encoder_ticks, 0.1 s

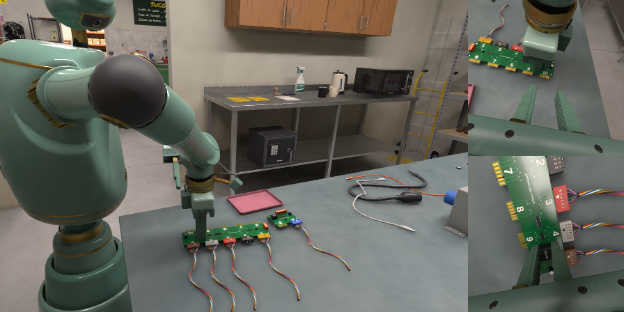R joints -52 115 29 132 -123 68 49, 338 -318 25, 0 -1 -100, -5 -100 1, 17. L joints 58 0 -72 107 -150 81 -23, 319 -208 108, -3 -71 -70, -100 4 1, 30. Torso joints 315. Camera 227 -917 447, 28 90 -34, 96 -29 3
1453,3358,2381,3547,651,2819,2601,17,2708,2043,1223,3263,340,2973,1789,30,315

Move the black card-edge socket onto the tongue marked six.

1453,3357,2380,3547,650,2818,2600,27,2708,2042,1223,3263,340,2973,1789,30,315
